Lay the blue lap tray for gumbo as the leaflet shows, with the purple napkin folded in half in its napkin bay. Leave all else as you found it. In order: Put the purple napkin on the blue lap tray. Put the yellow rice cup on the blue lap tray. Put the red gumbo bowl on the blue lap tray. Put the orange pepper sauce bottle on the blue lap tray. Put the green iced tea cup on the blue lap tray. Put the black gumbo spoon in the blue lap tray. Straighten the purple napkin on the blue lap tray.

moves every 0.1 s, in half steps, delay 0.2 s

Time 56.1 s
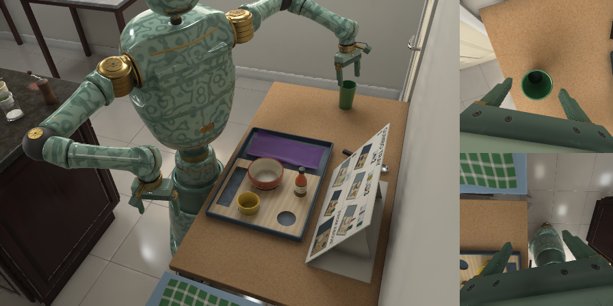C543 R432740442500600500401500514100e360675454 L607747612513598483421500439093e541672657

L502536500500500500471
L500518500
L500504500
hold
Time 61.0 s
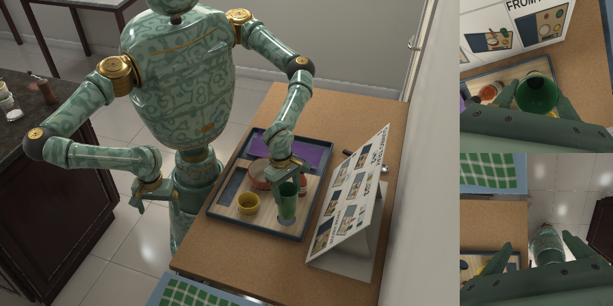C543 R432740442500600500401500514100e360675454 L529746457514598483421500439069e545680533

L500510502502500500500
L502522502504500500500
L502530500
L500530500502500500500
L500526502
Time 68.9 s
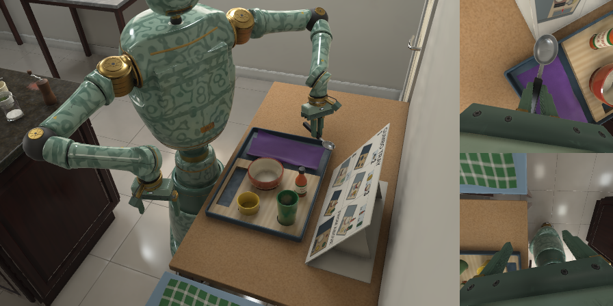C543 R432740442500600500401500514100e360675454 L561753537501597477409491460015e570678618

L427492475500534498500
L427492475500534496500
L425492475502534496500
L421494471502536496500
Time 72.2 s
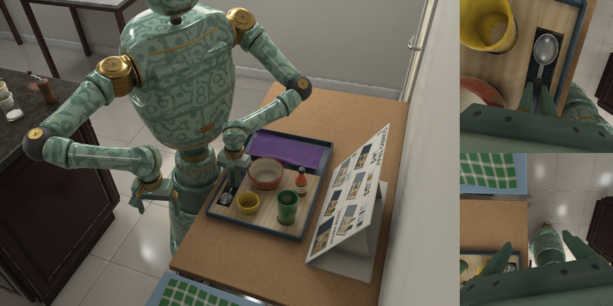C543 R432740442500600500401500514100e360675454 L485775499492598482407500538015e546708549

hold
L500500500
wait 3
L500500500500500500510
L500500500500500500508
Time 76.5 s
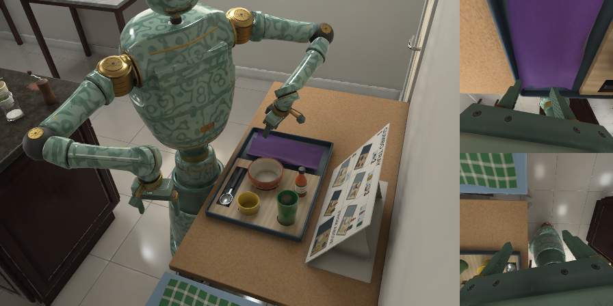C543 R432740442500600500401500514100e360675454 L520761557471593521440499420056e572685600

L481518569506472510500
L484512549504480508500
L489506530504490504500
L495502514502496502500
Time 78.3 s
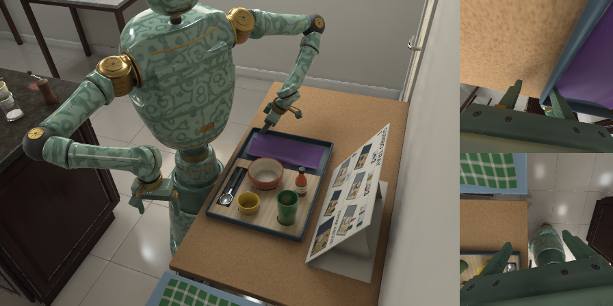C543 R432740442500600500401500514100e360675454 L516774578457589518462500408056e567685620

L500502500
L500506500
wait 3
L500502500
hold
hold
L498504498
L496502494
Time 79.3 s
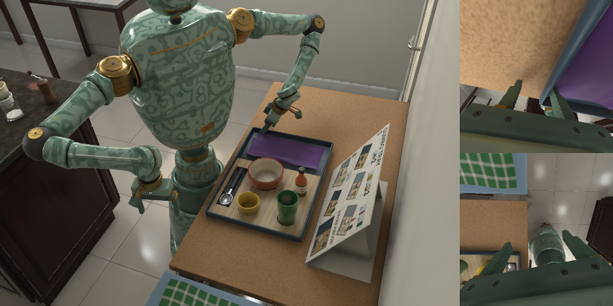C543 R432740442500600500401500514100e360675454 L516774577457589517462500408056e567685620

L494502492
L492502490
L492502490
L494502490
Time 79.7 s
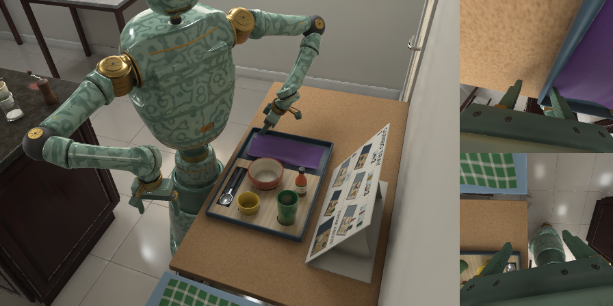C543 R432740442500600500401500514100e360675454 L515774576457589517462500408056e568686619

L494504490
L492502490
L494502492
hold
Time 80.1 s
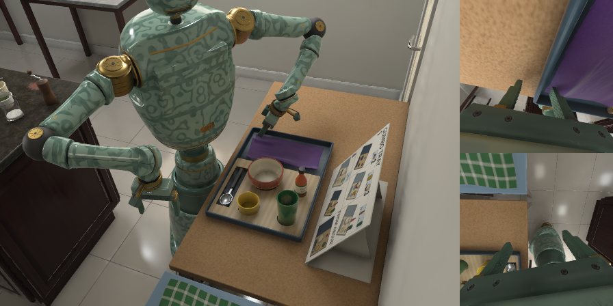C543 R432740442500600500401500514100e360675454 L514774574457589517462500408056e568688617

hold
hold
L504488498
L508474498
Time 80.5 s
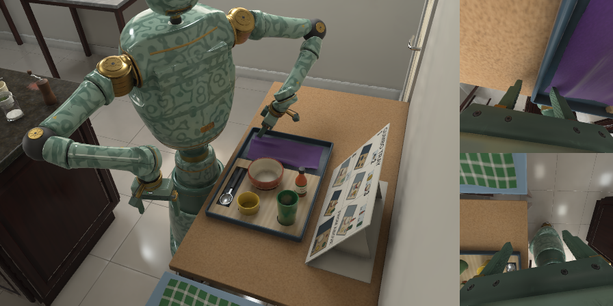C543 R432740442500600500401500514100e360675454 L513774573457589518462500408056e568688616

L518456495
L530440491500500498500
L546430488498500496500
L556426488498498496528
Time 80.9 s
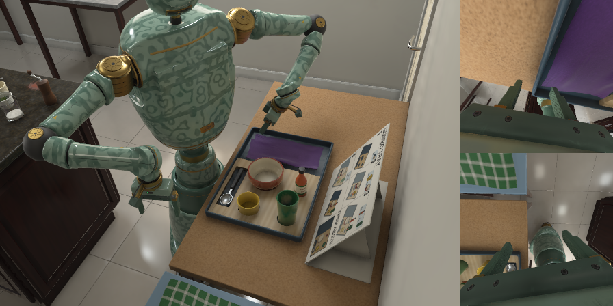C543 R432740442500600500401500514100e360675454 L516767572458589517462500408056e568685618

L554432490500500496500
L548442490500500496539
L536460493498500496500
L522476495
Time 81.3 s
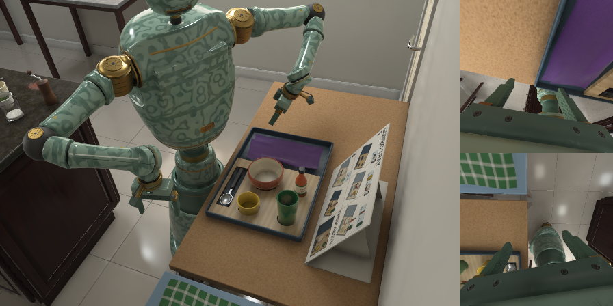C543 R432740442500600500401500514100e360675454 L527752570461591516462500407099e567676624

L510488500
L502496500
hold
hold
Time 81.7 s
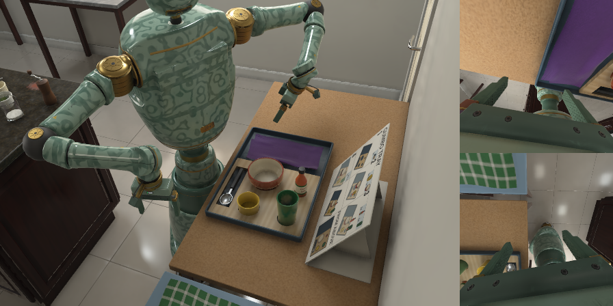C543 R432740442500600500401500514100e360675454 L531747569462591515462500407110e567674627

hold
hold
hold
hold
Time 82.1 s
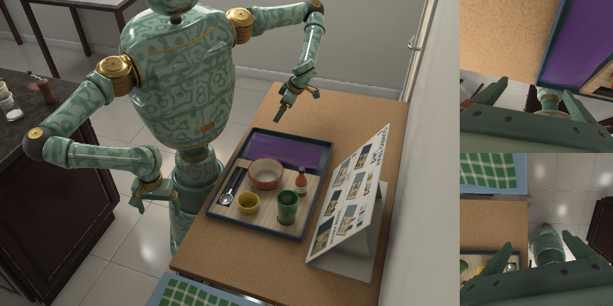C543 R432740442500600500401500514100e360675454 L531748569462591515462500407110e567674627

hold
hold
hold
hold
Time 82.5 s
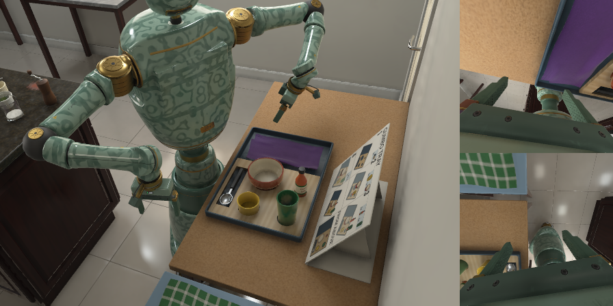C543 R432740442500600500401500514100e360675454 L531748569462591515462500407110e567674627

done
